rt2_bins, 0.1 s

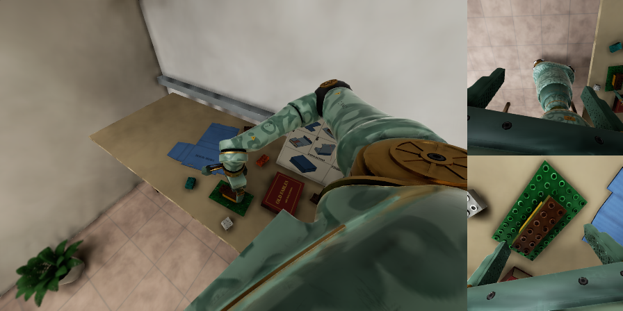R 362 -251 72, 6 -4 -100, 95 -31 7, 106. L 469 203 439, 0 -1 -100, 0 -100 1, 110. Base. Head -41 49. Camera 132 -52 594, 50 -44 -75, -66 -75 0

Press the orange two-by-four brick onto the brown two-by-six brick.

0 129 125 128 128 127 107 43 128 128 128 128 128 128 0 128 128 128 128 128
